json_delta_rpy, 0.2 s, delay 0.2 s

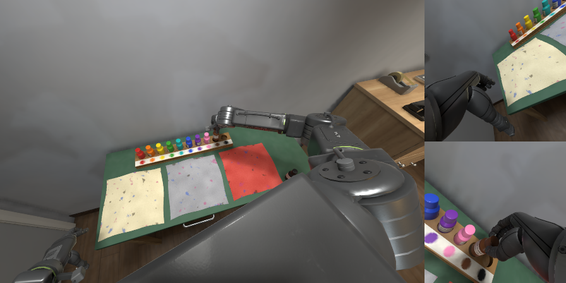R 537 -280 909, -1 0 -100, 98 -20 -1, 16, tips 13 23 104, 20 52 105, 5 52 105, -9 35 47, -18 35 43. L 300 302 937, 0 0 -100, -100 0 0, 81, tips 13 10 103, 18 -89 104, 3 -90 105, -11 -90 102, -24 -88 86. Base. Head -28 55. Camera 116 -34 1501, 51 -27 -82, -47 -88 0

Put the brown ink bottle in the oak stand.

{"right": {"position": {"x": 1.5, "y": 1.3, "z": -6.1}, "grip": 0.01}}
